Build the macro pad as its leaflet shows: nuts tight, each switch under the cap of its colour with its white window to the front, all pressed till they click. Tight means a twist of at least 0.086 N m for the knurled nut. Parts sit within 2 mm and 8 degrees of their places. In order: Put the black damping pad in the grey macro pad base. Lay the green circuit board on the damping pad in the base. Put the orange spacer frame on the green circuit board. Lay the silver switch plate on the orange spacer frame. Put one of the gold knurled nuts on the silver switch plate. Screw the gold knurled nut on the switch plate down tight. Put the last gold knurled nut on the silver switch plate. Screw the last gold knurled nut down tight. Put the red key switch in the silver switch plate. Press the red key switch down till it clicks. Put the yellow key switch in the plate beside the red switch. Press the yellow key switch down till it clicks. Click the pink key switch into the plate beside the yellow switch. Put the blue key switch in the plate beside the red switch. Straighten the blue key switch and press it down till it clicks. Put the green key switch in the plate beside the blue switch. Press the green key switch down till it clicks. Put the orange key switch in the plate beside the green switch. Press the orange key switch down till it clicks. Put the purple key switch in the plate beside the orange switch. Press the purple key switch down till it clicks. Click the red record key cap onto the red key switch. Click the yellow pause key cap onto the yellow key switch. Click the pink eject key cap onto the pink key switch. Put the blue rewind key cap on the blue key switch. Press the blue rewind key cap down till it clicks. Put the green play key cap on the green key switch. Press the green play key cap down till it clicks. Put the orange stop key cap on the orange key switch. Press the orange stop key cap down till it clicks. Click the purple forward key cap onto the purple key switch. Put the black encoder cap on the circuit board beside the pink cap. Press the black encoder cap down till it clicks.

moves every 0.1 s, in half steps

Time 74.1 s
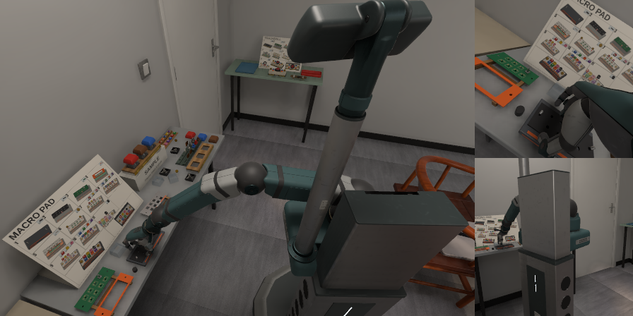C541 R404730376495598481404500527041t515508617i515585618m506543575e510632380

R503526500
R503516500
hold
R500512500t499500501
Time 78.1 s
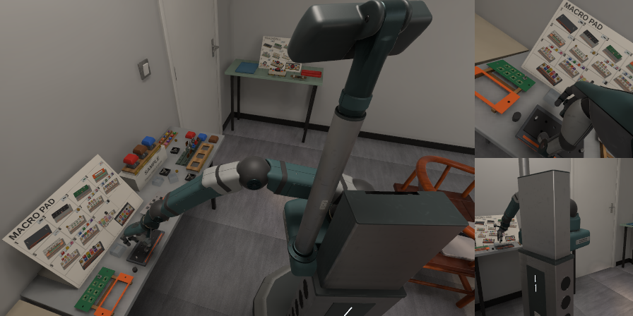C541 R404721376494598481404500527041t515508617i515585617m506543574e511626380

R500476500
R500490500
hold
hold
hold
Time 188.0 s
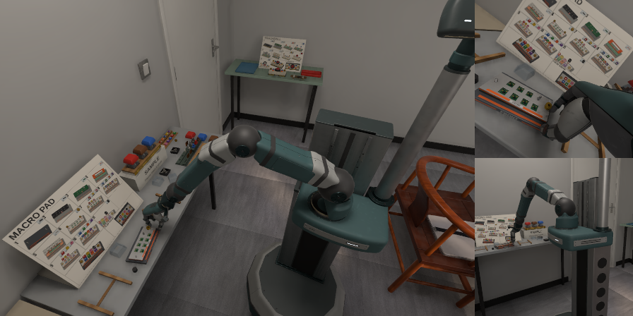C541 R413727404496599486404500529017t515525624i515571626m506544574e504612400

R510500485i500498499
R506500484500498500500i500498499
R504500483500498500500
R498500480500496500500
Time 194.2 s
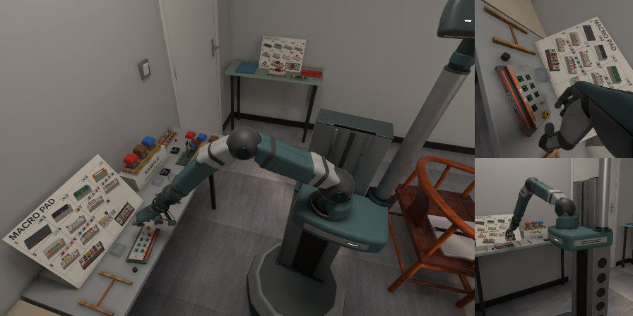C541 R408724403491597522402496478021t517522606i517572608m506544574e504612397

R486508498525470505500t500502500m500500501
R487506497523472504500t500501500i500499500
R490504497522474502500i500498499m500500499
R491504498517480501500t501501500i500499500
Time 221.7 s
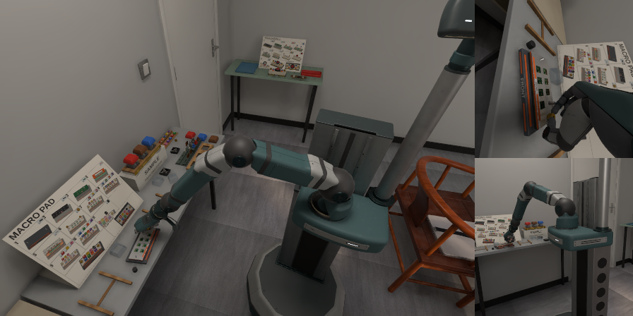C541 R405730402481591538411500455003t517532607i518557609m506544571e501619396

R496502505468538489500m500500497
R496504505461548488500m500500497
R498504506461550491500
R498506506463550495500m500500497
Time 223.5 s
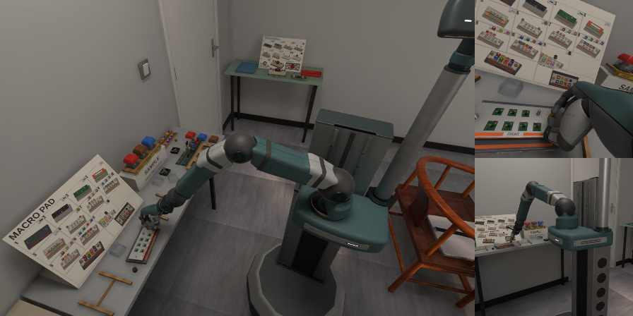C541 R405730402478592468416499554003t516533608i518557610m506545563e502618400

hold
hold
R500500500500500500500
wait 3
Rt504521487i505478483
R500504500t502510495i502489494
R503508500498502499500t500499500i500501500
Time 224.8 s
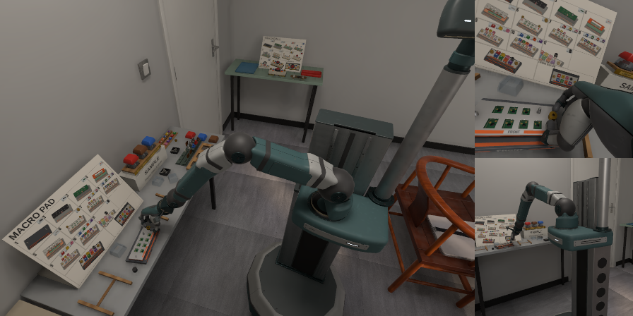C541 R405731402479592468416500554014t516526608i518565609m506544565e501619400

Rt501500499i499504499m500500506
Ri500499499m500500506
R498498499514484493500m500499505
R497498497531462484500m500499504
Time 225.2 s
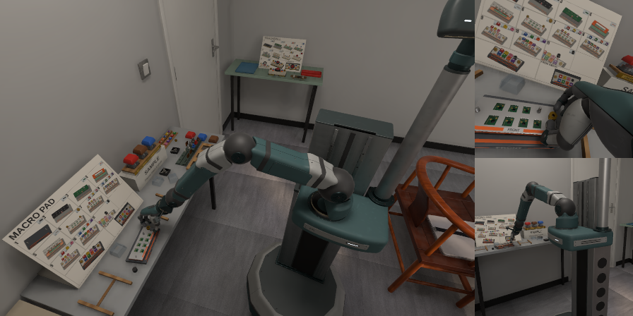C541 R405731402484595472412499548013t517527607i517566608m506544572e501619400

R495498496541446482500
R495498496544442485500
R497498495542442491500m500500501
R498498493542442493500
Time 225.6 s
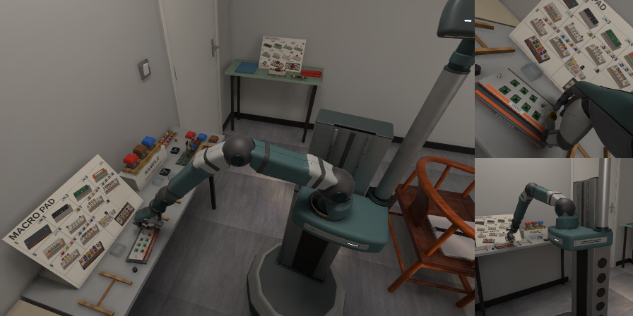C541 R405731402499600500400499509012t517528607i518566608m506543574e501620399

R499498494543442499500
R499498494543442505500
R502500494545442509500
R502500494547442516500
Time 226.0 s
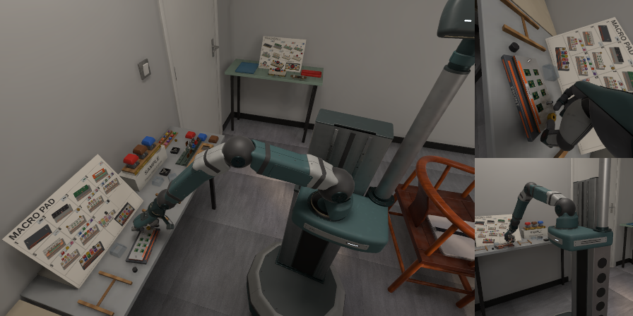C541 R405731402489595529406500467012t517528607i518566608m506543574e501620397

R504500495535458514500
R501500498
hold
hold
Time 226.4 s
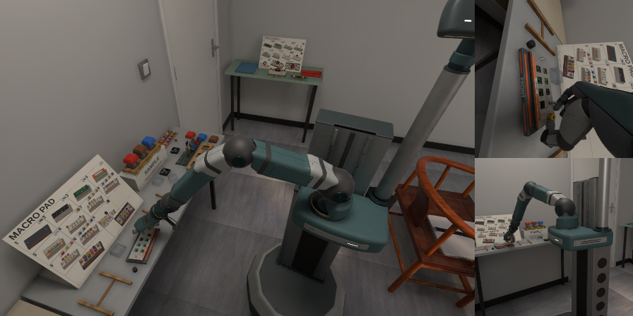C541 R404731402480590538411500455012t517528607i518566608m506543574e501619396

Rt500502500i500498500
Rt500505500i500495500
hold
Ri500495500
Rt500498499i500495500
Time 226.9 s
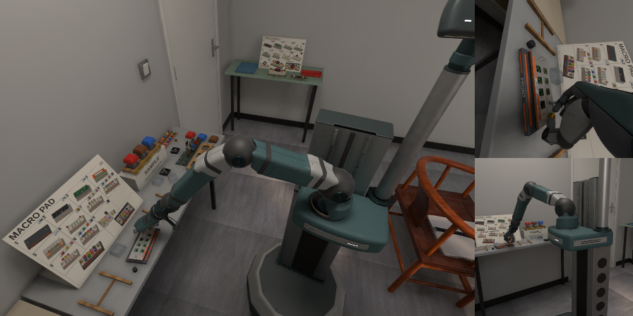C541 R405731402481591538411500455006t517531607i518561608m506543574e501619396

Rt500497499i500495500
Ri500495500
Ri500495500
Rt501500500i500499499
Rt501507498i501494496m500500498
Rt502515494i503487491m500500497
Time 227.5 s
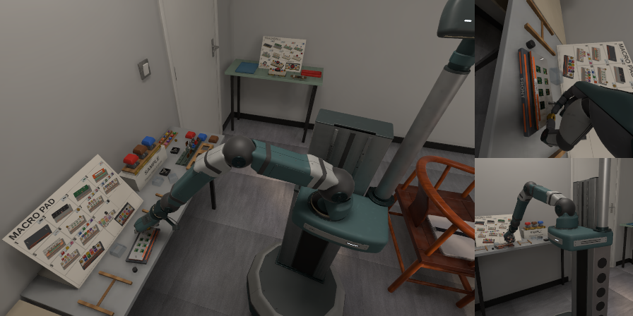C541 R404731402481591538411500455005t518530606i519556608m506543574e501619396

Rt502521489i504481486m500500497
Rt502520488i505480485m500500497
R499500502488512495500t502521488i505478485m500500497
R497502503472532490500t502522487i505477483m500500497
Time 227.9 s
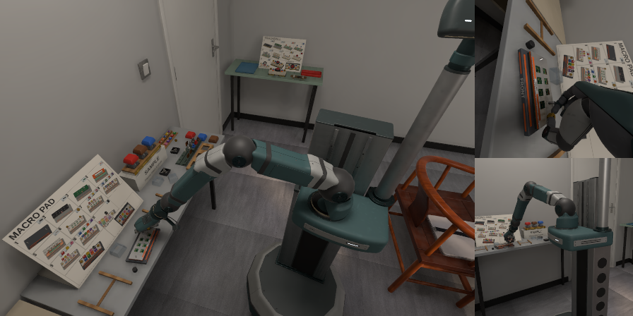C541 R405730402481591537410500456003t518532607i519557609m506543570e501619396

R496502505462546486500t503520488i505478485m500500497
R498502506461550488500t503521485i505477482m500500497
R498504506462550492500t504522485m500500497
R501504506463550498500t505522485m500500497
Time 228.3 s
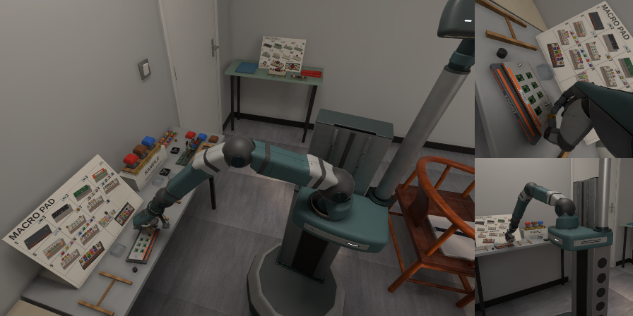C541 R405730402499599513401500489003t515532608i519557609m507543566e500620397

R502504507465550502500i505477483m500500497
R502506507465550505500
R503506505464550506500
R505508507464550509500t506522484m500502499
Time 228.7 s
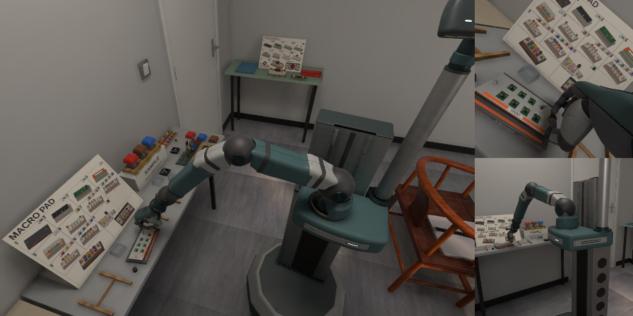C541 R405730402496599489403499524003t514533608i519557609m507543563e501620399

R506508505463550513500
R508508506463548516500
R506510505471536512500
R505510504485518506500
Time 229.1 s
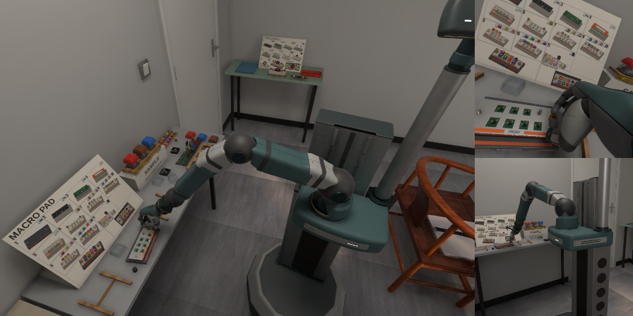C541 R405730402481593470414499551003t512533608i519558610m507545563e501618400

hold
hold
hold
R500500500500500500500t510521484
hold
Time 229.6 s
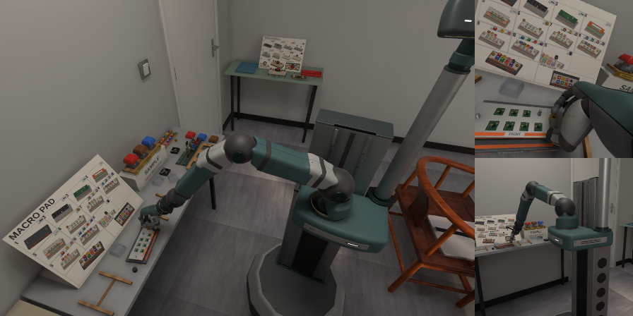C541 R405730401479592468416499554003t512533608i519558610m507545563e501618400

hold
hold
R500500500500500500500
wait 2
Rt511522484i505477482
Rt510519487i504480485
Rt505509495i502490495
Rt500499500i500501500
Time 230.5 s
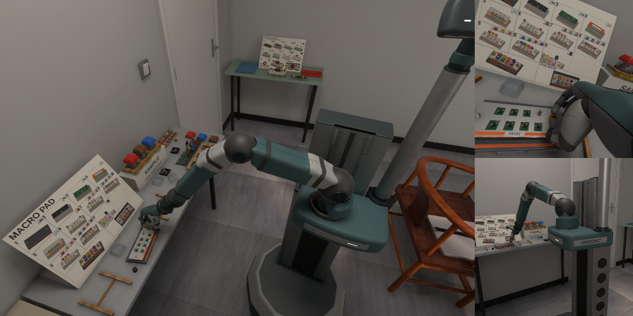C541 R405730401479592468416499554003t512533608i519558610m507545563e501618400

Rt500497500i500503500
Rt499494501i498505500
Rt501490500i498511499m500499504
Rt503495499i498507498m500498507
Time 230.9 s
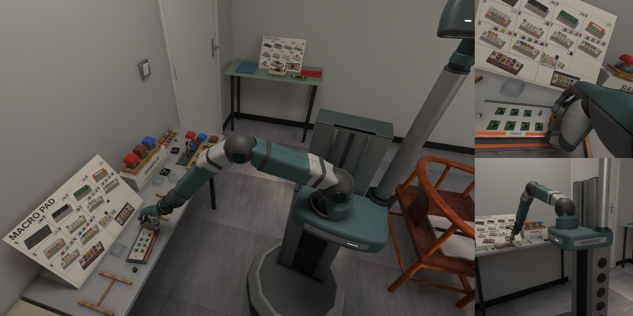C541 R405730401479592468416499554011t512528608i518563610m507545563e501618400

Rt504500498i499504498m500498507
Ri500500499m500499507
Rt502502500m500500505
Ri500499500
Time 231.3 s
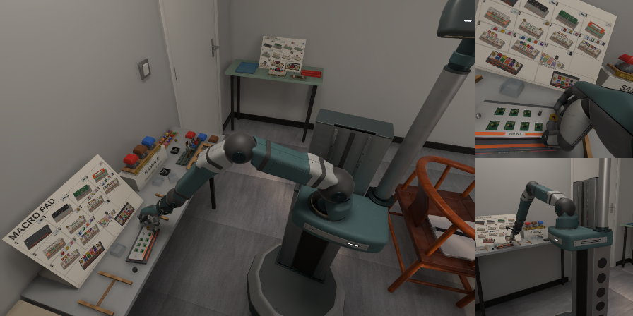C541 R405730401478592468416499554013t516527606i517567608m507543572e501618400

hold
Rm500500501
hold
R502492501498502499500
R503482503
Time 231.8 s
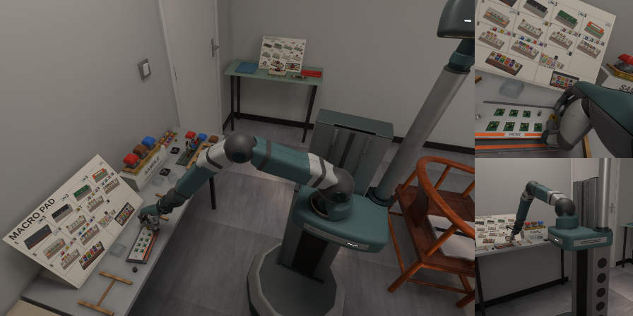C541 R405729402479592467416500554012t517528607i517566608m507543574e502618400

R503468503
R502456501
R500456500
R500466500
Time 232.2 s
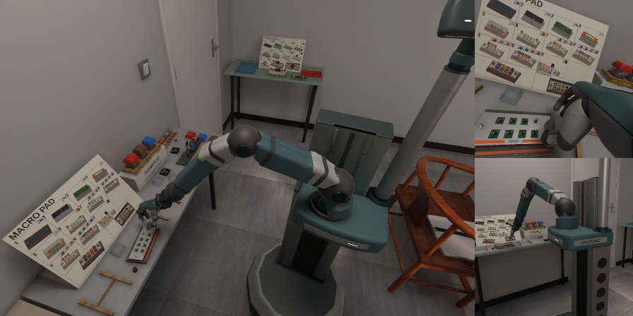C541 R405722402478592468416500555012t517528607i517566608m507543574e504612400

R501480498
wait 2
R500500500
hold
Rt501499502i499503504
Rt501490511i498513513
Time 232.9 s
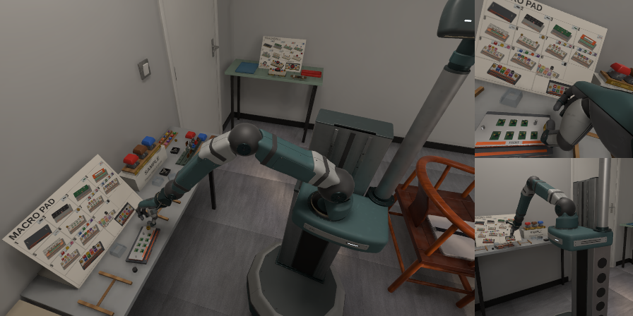C541 R405719402479592467416500555012t517527607i517567609m507543574e505611400

Rt501477517i497528517
Rt499466514i499531512
Rt499471506i501525502
Rt498483500
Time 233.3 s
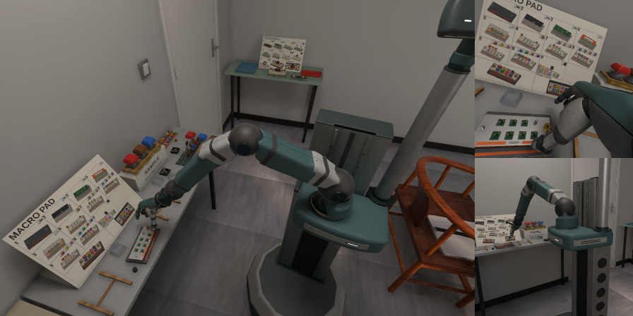C541 R405719402479592467416500555061t517495625i515600625m507543574e505611400

Rt498492498
hold
hold
B500500499
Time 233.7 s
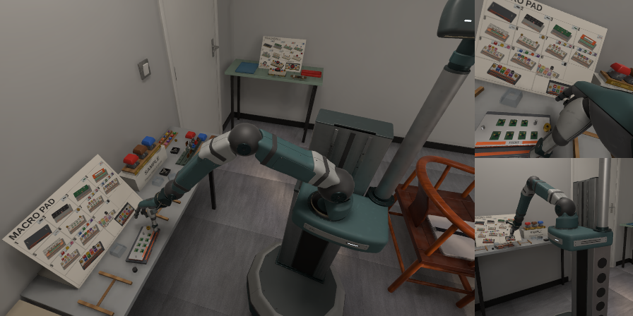C541 R405719402479592467416500555071t515488623i516605624m507543574e505611400

B501500496
B502500492
B504500486
B505500481
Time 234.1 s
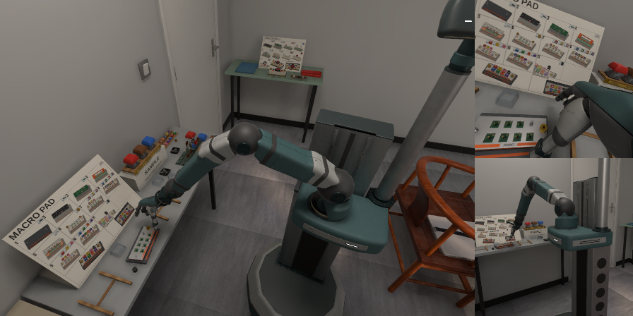C541 R405719405478592468417500556072t515488623i516605624m507543574e505611401

B506500476
R499500502 B507500471
R500500503 B509500466
B510500461
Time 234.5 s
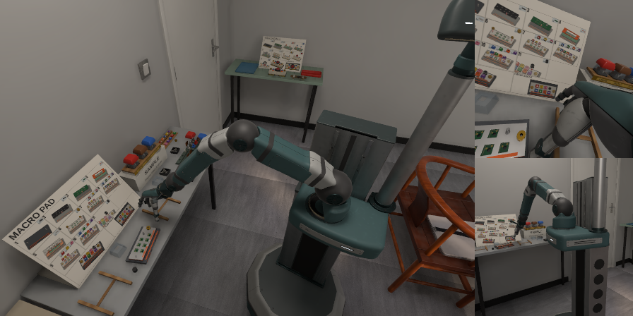C541 R404719415476592470421500562072t515488623i516605624m507543574e503611405

B511500457
B512499452
B514499448
B515499443
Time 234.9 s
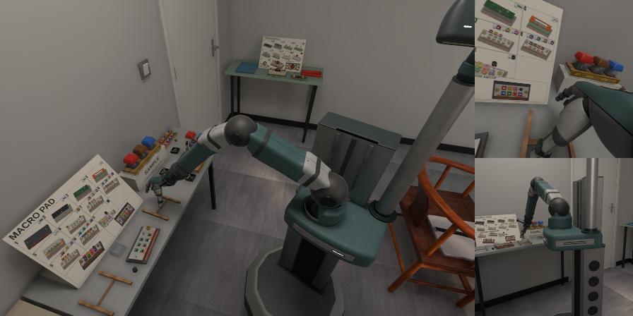C541 R405719438472592474432500573072t515488623i516605624m507543574e501611412

R500500500 B516499440
R500500503 B516499436
B517499433
B518499429
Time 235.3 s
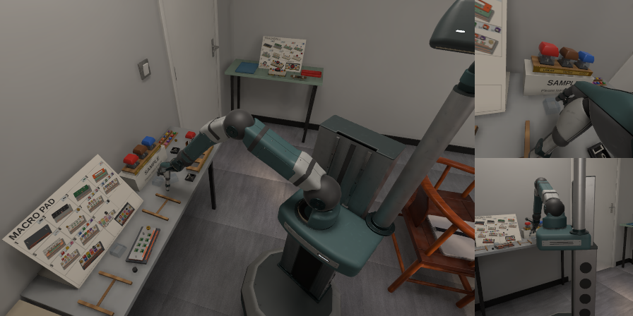C541 R410719464467592479446500584072t515488623i516605624m507543574e501611421

B519499425
B520498423
B521498420
R502500501 B521498419
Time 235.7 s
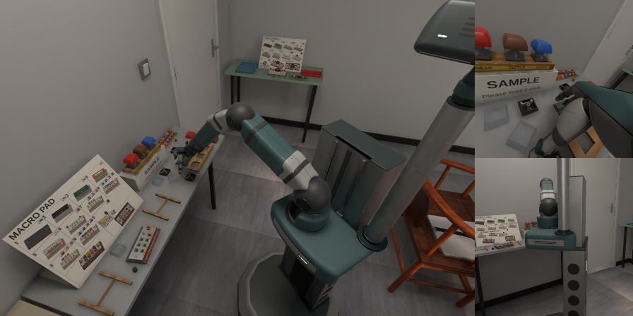C541 R424719495463592487466500594072t515488623i516605624m507543574e502611433

B521498417
B522498414
B522498413
B523498412
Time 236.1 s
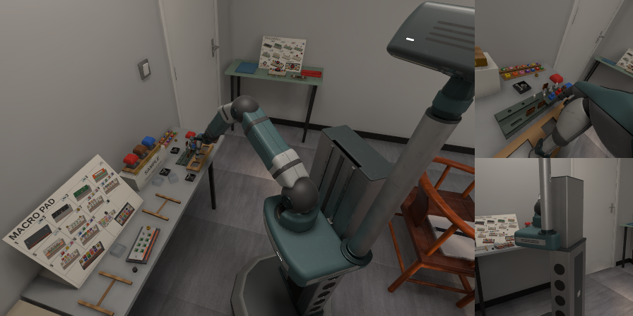C541 R443719521462592495487500599072t515488623i516605624m507543574e507611445

B523498411
B523498410
B523497409
B523497409
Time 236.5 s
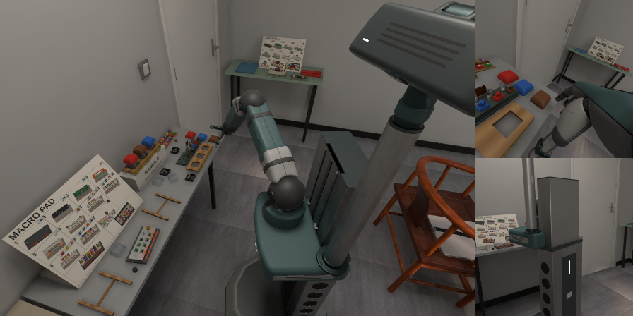C541 R477719548462592507517500599072t515488623i516605624m507543574e514611456

B523497411
B523497413
B523497412
B522497414
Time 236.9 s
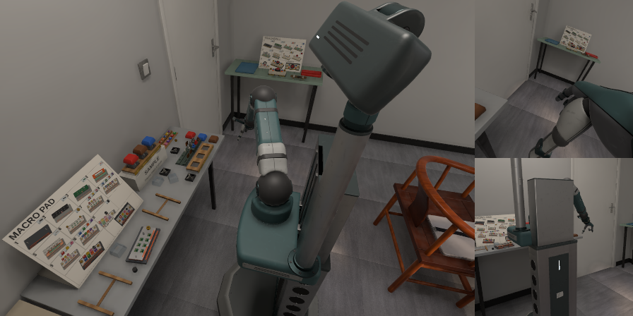C541 R512719564465592516541500591072t515488623i516605624m507543574e525611465

B522497414
B521497416
B521497419
B520497421
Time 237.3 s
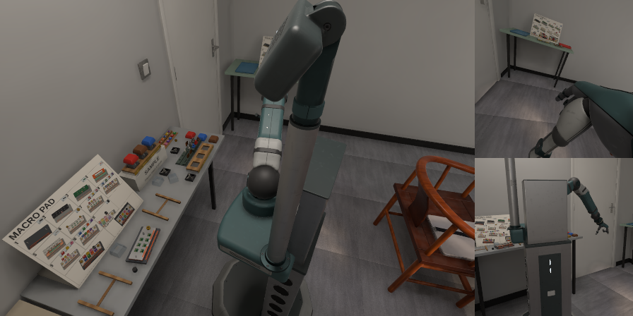C541 R544719569469592523560500580072t515488623i516605624m507543574e536611470

B520498424
B519498427
B518498430
R500500500 B517498433
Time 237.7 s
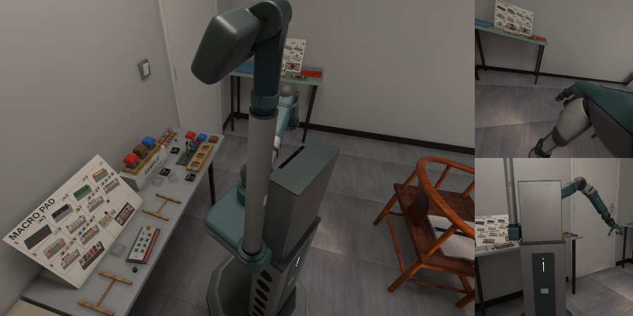C541 R581719567476592530578500562072t515488623i516605624m507543574e547611472

B516498436
B515498440
B514498444
R500498500 B513498448
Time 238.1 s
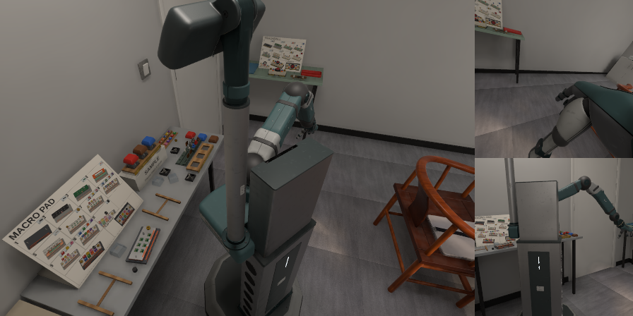C541 R607719559482592534588500547072t515488623i516605624m507543574e557611473

B512498452
B511498456
B510498461
B508498467
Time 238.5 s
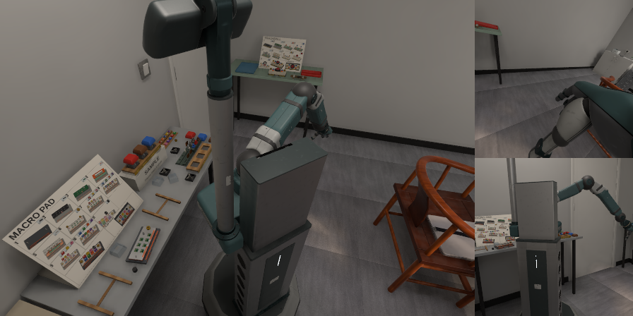C541 R625719551487592536594500535072t515488623i516605624m507543574e563611472

R498500499 B507498471
B506498475
R500500500 B505498479
B503498485
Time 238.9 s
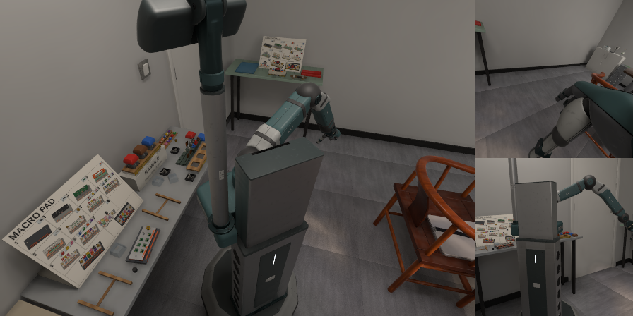C541 R634719545489592537596500528072t515488623i516605624m507543574e567610471

R499500502 B502498489
hold
hold
hold
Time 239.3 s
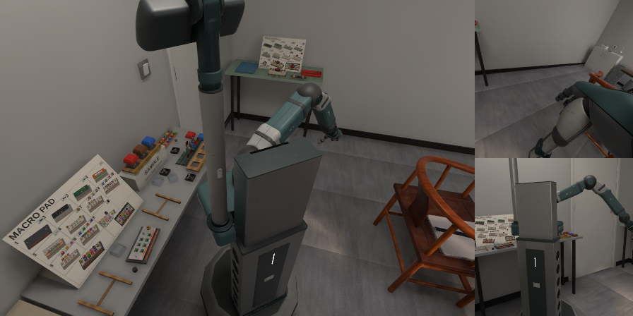C541 R635719544490592537596500527072t515488623i516605624m507543574e568611471

hold
B500500500
R492500506500498500500t500515502i499484502
R475500518498494499500t500517502i499482502
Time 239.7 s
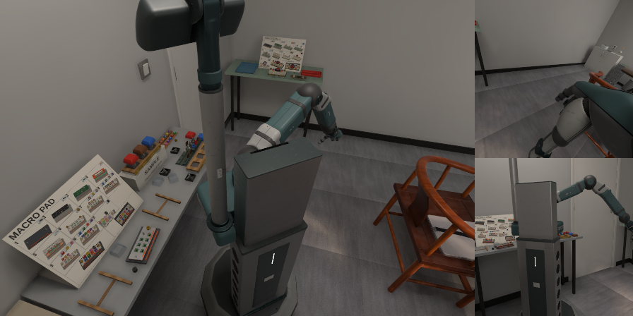C541 R636719544490592538596500527071t515488623i516605624m507543574e567611471

R455500532498488499500t500515501i500484501
R435498550498484499500t500510500i500488500
R419500563496480499500t500510500i500489500
R408500569496478499500t500513500i500488500
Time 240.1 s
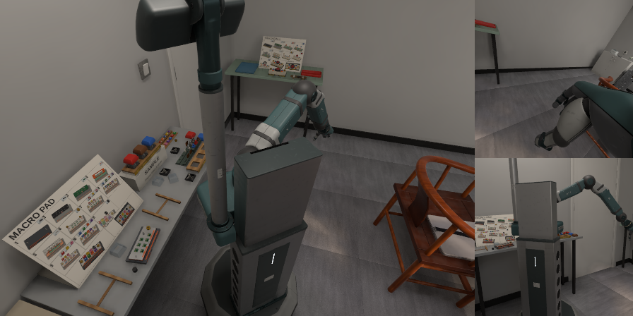C541 R623719554487593535593500537039t515508625i515582625m507543574e562610475

R405500569497476497500i500488500
R403500570497476497500t500509500i500495500
R402500567497476497500t500509500i500495500
R401500566498478499500t500506499i501491499m500500499
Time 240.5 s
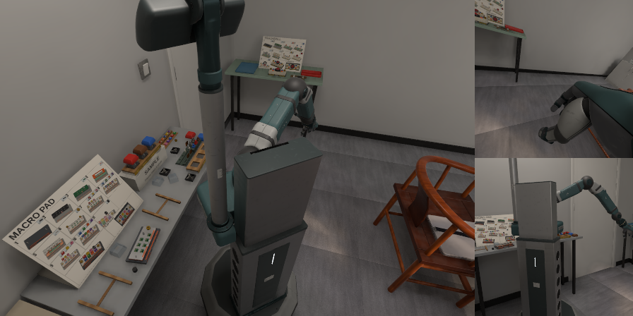C541 R604719567483594529585499553022t515520625i515572626m507543574e554610481

R398500563498478499500t500501500i500497500m500501500
R396500559497476497500t501509498i501491498
R394500555497476497500t500501500i500503500m500500501
R392498551497476497500
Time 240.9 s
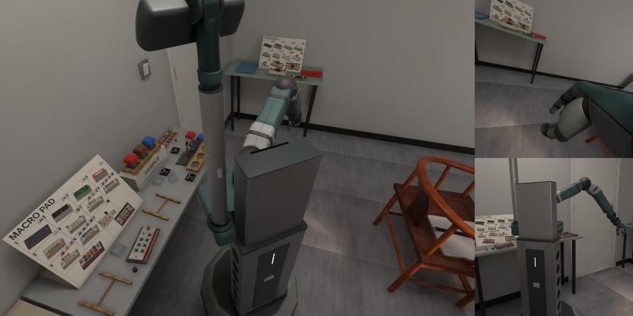C541 R583719579480595524575499566012t516527624i516564624m507544574e546610487

R392498548497476497500i499505501
R389498545498476499500
R386500540498478499500
R387500536498478499500
